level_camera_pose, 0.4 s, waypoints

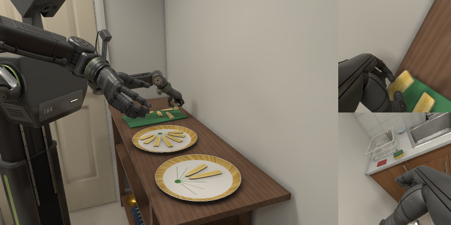R -59 173 619, 89 43 17, 6 25 -97, 81, tips 13 -10 103, 18 89 104, 3 90 105, -11 90 102, -24 88 86. L 22 487 1475, -1 98 21, -100 0 -4, 11, tips 14 -23 91, 15 -55 92, 5 -38 54, -9 -35 48, -18 -34 44. Base. Camera 1379, -1 33 94, 100 3 0
R485543405589543517506525403081t500500500i500500500m500500500r500500500l500500500 L506622619499598521400500496011t500500500i500500500m500500500r500500500l500500500 B500500500

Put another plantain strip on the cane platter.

L505622581515598514432500573000t500499498i500503498
